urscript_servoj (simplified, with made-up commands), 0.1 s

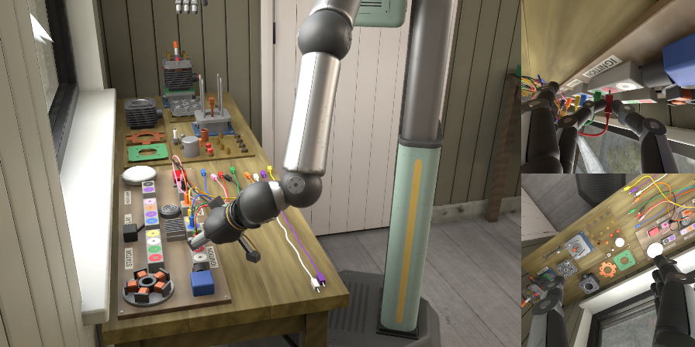R joints 127 -2 -118 79 -68 42 80, 546 39 454, 0 0 -100, 0 100 0, 126, tips 0 -75 145, 23 74 147, 0 74 147, -23 74 147. L joints 18 73 -111 43 62 35 18, 335 654 67, 66 -38 -65, 43 90 -8, 5, tips 0 13 144, 23 -78 145, 0 -10 146, -23 -87 141. Torso joints 910. Base. Camera -32 1587 686, 22 -88 -43, -97 -24 -1
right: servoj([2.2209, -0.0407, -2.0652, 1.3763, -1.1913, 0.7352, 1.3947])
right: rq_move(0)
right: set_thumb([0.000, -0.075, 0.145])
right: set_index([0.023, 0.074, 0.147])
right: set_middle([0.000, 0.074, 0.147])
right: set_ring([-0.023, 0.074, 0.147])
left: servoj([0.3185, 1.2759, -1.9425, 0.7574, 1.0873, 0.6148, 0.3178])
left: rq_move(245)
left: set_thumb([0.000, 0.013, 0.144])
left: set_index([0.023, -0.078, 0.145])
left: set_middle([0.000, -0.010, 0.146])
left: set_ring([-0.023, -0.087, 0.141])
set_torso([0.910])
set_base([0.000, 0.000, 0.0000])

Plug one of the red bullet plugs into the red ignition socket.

right: servoj([2.2213, -0.0436, -2.0664, 1.3720, -1.1920, 0.7377, 1.3929])
left: servoj([0.3026, 1.2576, -1.9274, 0.7308, 1.0867, 0.6191, 0.3271])
left: rq_move(255)
left: set_thumb([0.000, -0.011, 0.131])
left: set_index([0.023, -0.078, 0.144])
left: set_middle([0.000, 0.028, 0.121])
left: set_ring([-0.023, -0.089, 0.140])
set_base([0.000, 0.000, -0.0003])
